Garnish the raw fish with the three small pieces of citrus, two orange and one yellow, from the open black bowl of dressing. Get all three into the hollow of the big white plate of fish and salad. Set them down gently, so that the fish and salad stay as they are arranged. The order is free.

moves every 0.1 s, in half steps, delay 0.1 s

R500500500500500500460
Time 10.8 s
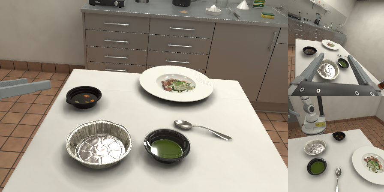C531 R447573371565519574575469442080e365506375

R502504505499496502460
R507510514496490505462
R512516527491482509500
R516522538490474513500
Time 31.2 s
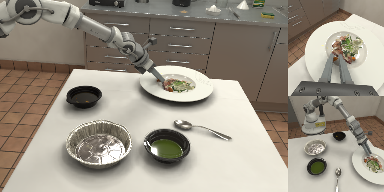C531 R526633497559572537553500415024e418553440

hold
hold
hold
hold
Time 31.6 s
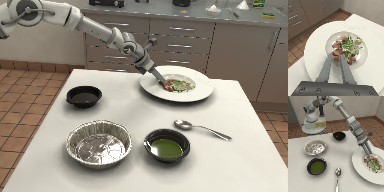C531 R526633498559572537553500415025e418554440

R490490493
R480478487
R462464477499498502500
R445458467
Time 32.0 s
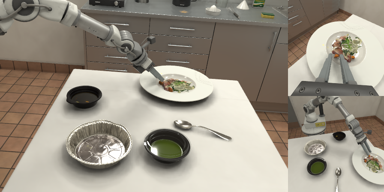C531 R522629495558572537554500416025e415547438

R429456458498496504500
R419464451495496506508
R415474449494494508500
R411482449494494508500
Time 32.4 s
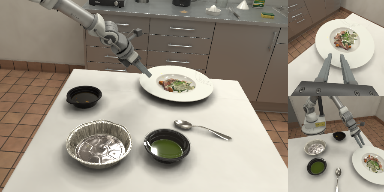C531 R505621485555575537556500417033e405530429

R411490445493494510500
R408496446492494512500
R411498445490494513500
R411500445490494513500
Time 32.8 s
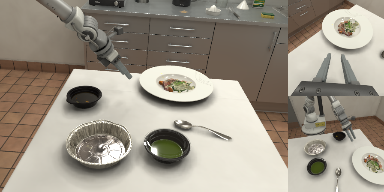C531 R486620474548581535560500420033e394518420

R407502443489494515500
R407506443488494517500
R408510446486494516500
R409514444486494518500
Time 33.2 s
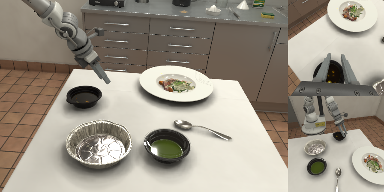C531 R466621462537588530563500423033e382511414

R411518445486494518500
R414524447486494518500
R429524458487496514500
R450518469491498511500
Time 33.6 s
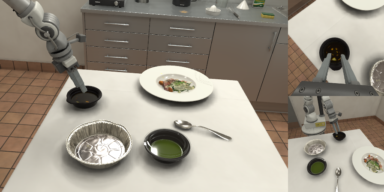C531 R448625451526594523566500425033e374507410

R474510484495498506500
hold
hold
hold
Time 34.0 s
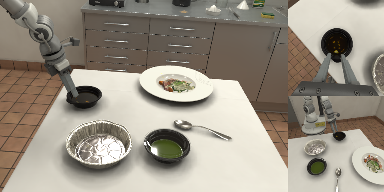C531 R444626449523595521567500426033e373507409

hold
R508518506497500501497
R514536513497500503496
R517546516
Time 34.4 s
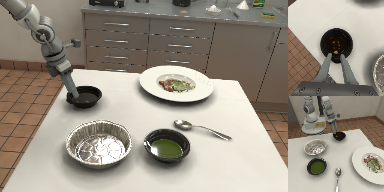C531 R446630451522596520567500426029e377509413

R516546514500502500497
R511536509
R506526507500500500500
R500512500
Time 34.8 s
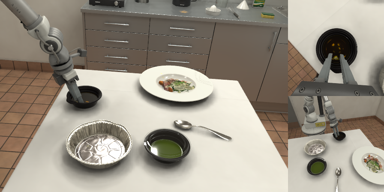C531 R448638453522596519566500425026e383512417

R497504497
R494498495
R495500496500500500497
R496500498500500500496
